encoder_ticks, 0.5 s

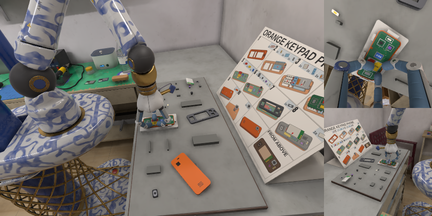R joints -36 35 -56 132 51 39 41, 384 -73 30, 0 1 -100, -17 -99 0, 20, tips 0 -18 132, 16 9 132, -16 9 132. Torso joints 456. Base. Camera 373 -513 453, 8 77 -63, 97 -21 -12
1641,2446,1406,3553,2624,2487,2514,20,0,-18,132,16,9,132,-16,9,132,456,0,0,2048

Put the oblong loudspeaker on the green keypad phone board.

1629,2438,1392,3552,2609,2495,2526,23,0,-20,133,16,10,132,-17,9,133,456,0,0,2048
